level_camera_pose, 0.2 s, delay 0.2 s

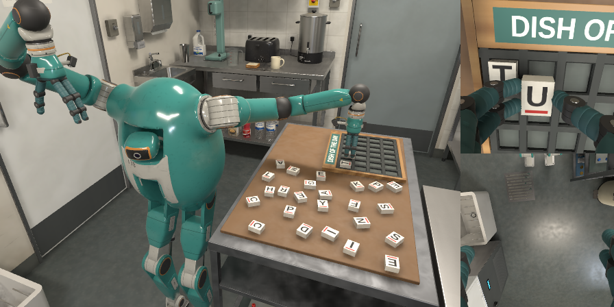R -448 292 797, 0 100 0, 91 0 -42, 126, tips 0 -75 146, 12 74 147, -12 74 147. L 459 609 1145, 0 100 -2, 36 2 93, 28, tips 0 23 145, 12 -22 147, -12 -22 147. Base. Camera 679, -1 47 88, 100 2 0
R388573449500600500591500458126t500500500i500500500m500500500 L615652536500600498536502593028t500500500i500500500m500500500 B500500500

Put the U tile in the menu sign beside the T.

L613654538500600498536502593013t500493498i500506498m500505499
